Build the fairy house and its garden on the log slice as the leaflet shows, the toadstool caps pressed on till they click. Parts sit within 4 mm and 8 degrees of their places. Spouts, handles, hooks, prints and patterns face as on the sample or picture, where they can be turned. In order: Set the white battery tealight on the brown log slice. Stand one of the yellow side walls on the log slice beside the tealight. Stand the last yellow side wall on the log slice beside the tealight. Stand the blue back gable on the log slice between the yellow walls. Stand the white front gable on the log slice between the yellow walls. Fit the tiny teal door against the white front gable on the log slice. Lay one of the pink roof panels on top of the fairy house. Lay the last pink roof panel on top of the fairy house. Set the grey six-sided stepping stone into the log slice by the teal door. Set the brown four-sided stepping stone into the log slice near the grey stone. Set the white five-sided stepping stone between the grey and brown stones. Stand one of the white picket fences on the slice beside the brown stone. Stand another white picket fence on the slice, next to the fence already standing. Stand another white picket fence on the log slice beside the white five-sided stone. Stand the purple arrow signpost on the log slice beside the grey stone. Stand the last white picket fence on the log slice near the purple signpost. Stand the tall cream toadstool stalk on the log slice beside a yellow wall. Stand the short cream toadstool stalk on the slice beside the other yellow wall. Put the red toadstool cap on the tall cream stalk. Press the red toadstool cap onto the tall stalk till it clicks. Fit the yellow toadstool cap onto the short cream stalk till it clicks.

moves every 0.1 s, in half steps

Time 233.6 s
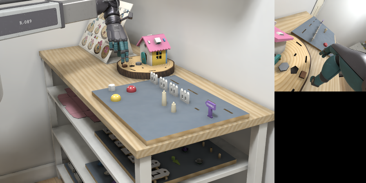C521 R474606618500600500527500404075t515502622i524593622m507592623r492531578l482532570e446555628

R486488405500522500500t500511500i500489501m500490500
R486492403500522500500t500510500i500489501m500489500
R486496403500522502500t500507500i500490500m500489500
R486498405500524502500t500506500i500496500m500495500
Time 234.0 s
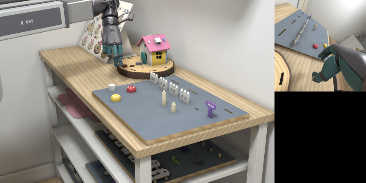C521 R471604599499600501513501401053t515513622i524581623m507580623r492531578l482532570e445554610

R486502403502524500500t500506500i500499500m500496500
R486508405500522500500t500505500i500497500
R486512405500522500500t500499500i500496500m500496499l501500500
R489520421500518500500t500496500i500502500m500500499l501500501
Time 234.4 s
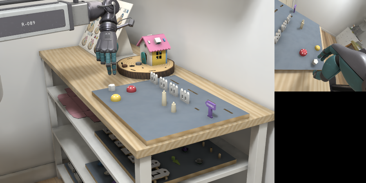C521 R467606576500600503493503400044t515517622i524576623m507575623r492531578l482532570e444554591

R492532447t500500499i500500499
R499534472498504500500i500498500m500499500
R500526490t500510498i499493499m500495499r500500497l501500498
R502514500t500502500i500499500m500501500r499500500l500501500
